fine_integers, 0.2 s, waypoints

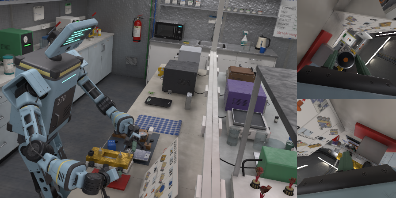R 550 -384 115, 28 90 -32, -76 1 -65, 0. L 558 -200 113, 19 -98 -9, 43 0 91, 54. Base. Camera 846 -1487 953, -16 92 -37, 98 20 9
54998,-38421,11507,-16223,10171,3517,0,55782,-19996,11270,15816,5090,-1816,5404,0,0,0

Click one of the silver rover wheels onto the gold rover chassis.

55240,-37054,11205,-16233,10128,3569,0,55829,-21341,11075,15860,5082,-1804,4400,4,-1,0
